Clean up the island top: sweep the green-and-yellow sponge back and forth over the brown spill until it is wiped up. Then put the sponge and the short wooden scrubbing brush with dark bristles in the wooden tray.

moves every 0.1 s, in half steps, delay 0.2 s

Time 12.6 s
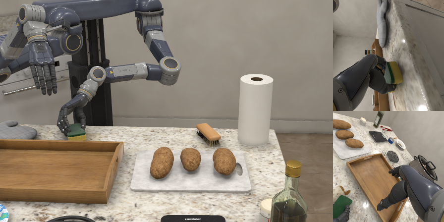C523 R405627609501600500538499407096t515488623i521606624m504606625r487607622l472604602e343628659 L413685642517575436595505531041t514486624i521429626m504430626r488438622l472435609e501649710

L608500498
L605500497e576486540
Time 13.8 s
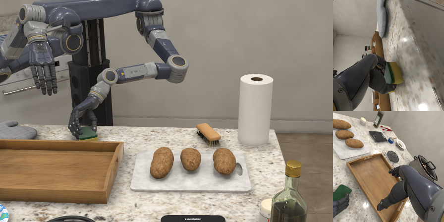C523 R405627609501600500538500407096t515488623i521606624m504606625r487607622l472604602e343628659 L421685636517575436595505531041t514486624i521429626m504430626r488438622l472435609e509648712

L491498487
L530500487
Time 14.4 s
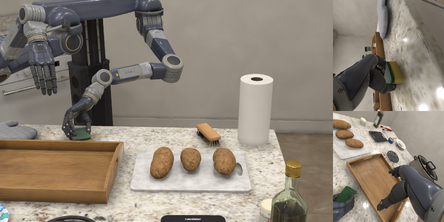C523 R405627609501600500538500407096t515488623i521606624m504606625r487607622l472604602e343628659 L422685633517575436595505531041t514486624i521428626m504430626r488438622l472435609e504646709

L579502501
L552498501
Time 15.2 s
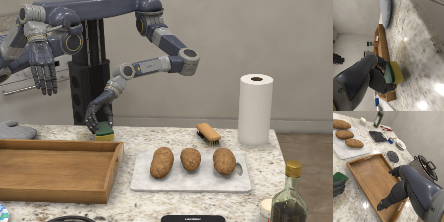C523 R405627609501600500538500407096t515488623i521606624m504606625r487607622l472604602e343628659 L439676632517575436595505531041t515486624i521428626m504430626r488438622l472435609e520641715

L497468502e499478491
Le499488496
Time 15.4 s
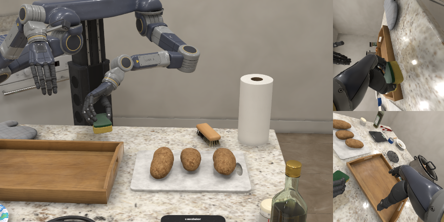C523 R405627609501600500538500407096t515488623i521606624m504606625r487607622l472604602e343628659 L438668633517575436595505531041t515486624i521428626m504430626r488438622l472435609e520637713

hold
hold
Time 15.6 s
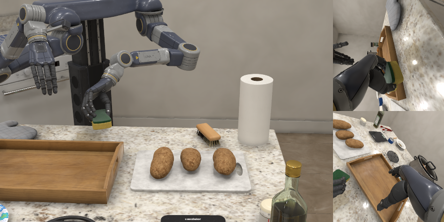C523 R405627609501600500538500407096t515488623i521606624m504606625r487607622l472604602e343628659 L438666633517575436595505531041t515486624i521428626m504430626r488438622l472435609e520635712

L502500486500498500500
L502500464
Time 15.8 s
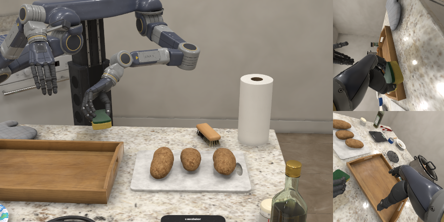C523 R405627609501600500538500407096t515488623i521606624m504606625r487607622l472604602e343628659 L438666632517575436595505531041t515486624i521428626m504430626r488438622l472435609e520634712

L502498440498496501500
L503500420498492501500
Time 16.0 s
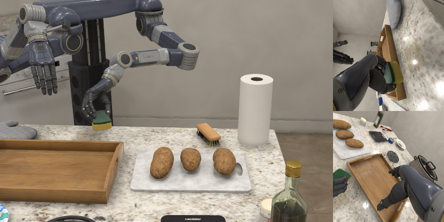C523 R405627609501600500538499407096t515488623i521606624m504606625r487607622l472604602e343628659 L438666630518575436595505532041t515486624i521428626m504430626r488438622l472435609e519634712

L502500408500492500500
L501500404500492500500
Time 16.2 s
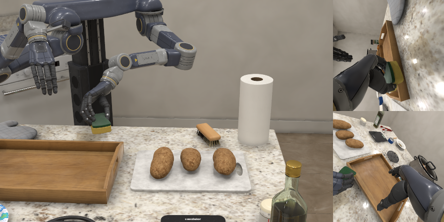C523 R405627609501600500538499407096t515488623i521606624m504606625r487607622l472604602e343628659 L438666622519575436594505534041t515486624i521428626m504430626r488438622l472435609e516633710

L503500403497490500500
L504504407497492500500
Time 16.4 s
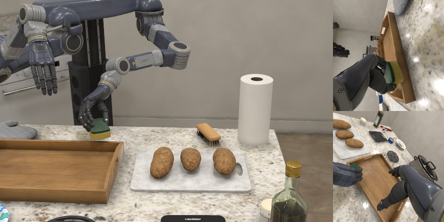C523 R405627609501600500538500407096t515488623i521606624m504606625r487607622l472604602e343628659 L439667611521575438593505537041t515486624i521428626m504430626r488438622l472435609e510632706

L503518420498494501500
L503536437498494501500
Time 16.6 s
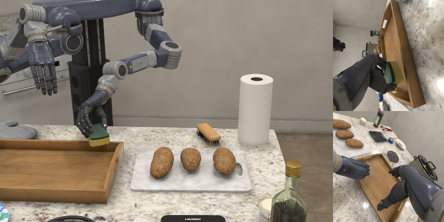C523 R405627609501600500538500407096t515488623i521606624m504606625r487607622l472604602e343628659 L439667600523575438591505540041t515486624i521428626m504430626r488438622l472435609e502630703

L503550466
L501554492
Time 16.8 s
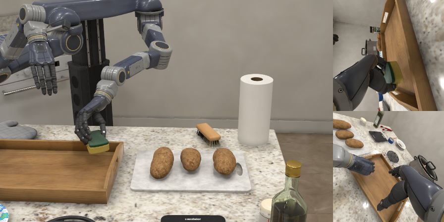C523 R405627609501600500538500407096t515488623i521606624m504606625r487607622l472604602e343628659 L439670592524575439590505542041t515486624i521428626m504430626r488438622l472435609e492629700

L502546503
L502532506
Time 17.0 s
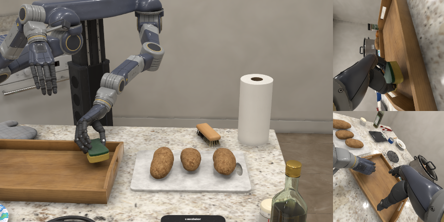C523 R405627609501600500538500407096t515488623i521606624m504606625r487607622l472604602e343628659 L439676589525575439590505543041t515486624i521428626m504430626r488438622l472435609e484630700

L501516504
L499504506
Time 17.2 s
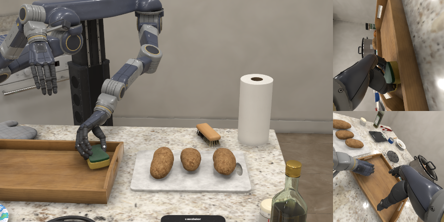C523 R405627609501600500538500407096t515488623i521606624m504606625r487607622l472604602e343628659 L440681588525575439590506543041t515486624i521428626m504430626r488438622l472435609e482633700

hold
hold
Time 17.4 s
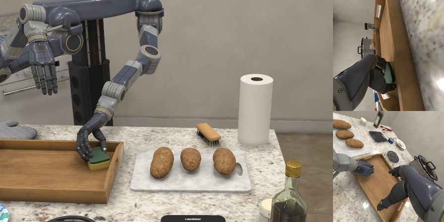C523 R405627609501600500538499407096t515488623i521606624m504606625r487607622l472604602e343628659 L439682588525575439590506543041t515486624i521428626m504430626r488438622l472435609e481634700

hold
hold
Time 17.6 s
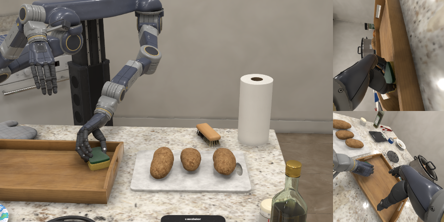C523 R405627609501600500538499407096t515488623i521606624m504606625r487607622l472604602e343628659 L439682589525575439590506543041t515486624i521428626m504430626r488438622l472435609e481634700

hold
L500498507
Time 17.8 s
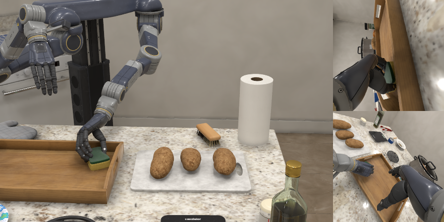C523 R405627609501600500538500407096t515488623i521606624m504606625r487607622l472604602e343628659 L439682589525575439590506543041t515486624i521428626m504430626r488438622l472435609e481634700

hold
hold
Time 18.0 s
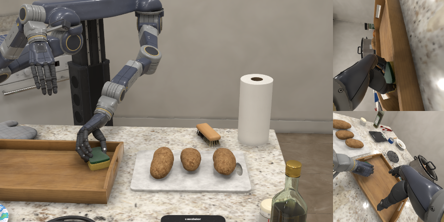C523 R405627609501600500538500407096t515488623i521606624m504606625r487607622l472604602e343628659 L439682589525575439590506543041t515486624i521428626m504430626r488438622l472435609e481634700

Lt500493500m500503499
Lt500497500i500499500m500498500r500494501l499495501
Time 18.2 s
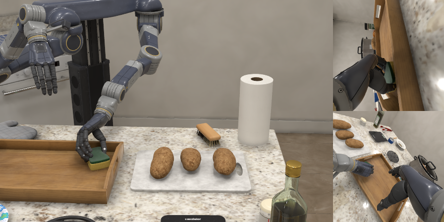C523 R405627609501600500538500407096t515488623i521606624m504606625r487607622l472604602e343628659 L439682589525575439590506543041t515486624i521428626m504430626r488438622l472435609e481634700

Lt500505500i500488500m500487500r500486502l499482501
Lt500512500i500480500m500479500r500473500l499474499
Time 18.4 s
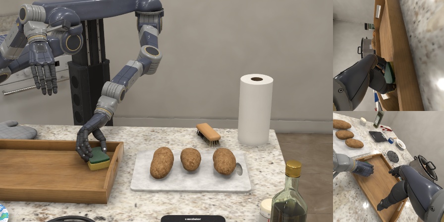C523 R405627609501600500538500407096t515488623i521606624m504606625r487607622l472604602e343628659 L439682589525575439590506543042t515486625i521428626m504430626r488437622l472435609e481634700

Lt501512500i500481499m500481499r500478500l501478497
Lt501511500i500487499m500486499
